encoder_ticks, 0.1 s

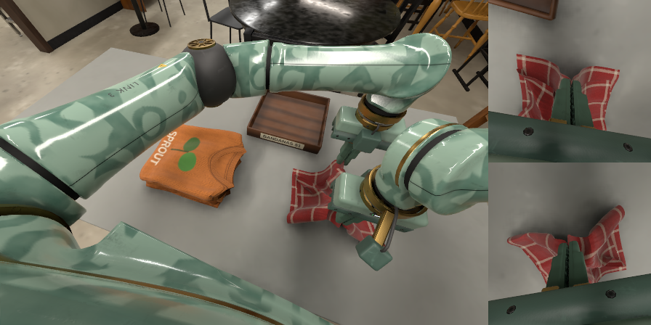R joints 120 32 -110 138 114 -86 125, 347 -108 92, 5 0 -100, -7 100 0, 2. L joints 95 -5 -83 72 123 -117 -60, 487 -90 91, -5 -1 -100, 7 -100 0, 2. Torso joints 236. Base. Camera 175 27 456, 49 21 -84, 39 -92 0
3416,2410,792,3613,3347,1073,3466,2,3133,1988,1100,2870,3450,720,1368,2,236,0,0,2048

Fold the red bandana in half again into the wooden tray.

3444,2412,807,3611,3391,1067,3457,0,3157,1987,1105,2868,3480,705,1377,0,237,0,0,2048
